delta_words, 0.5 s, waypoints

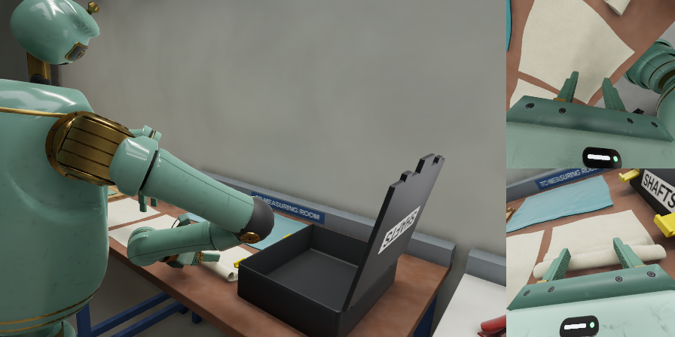R -117 470 893, 59 41 70, 76 0 -65, 80. L -314 390 1033, 0 100 0, -35 0 -94, 45. Base. Camera 509, 1 24 97, 100 -4 0

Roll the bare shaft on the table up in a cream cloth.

R down 2 near 1 tipaway 0 L right 0
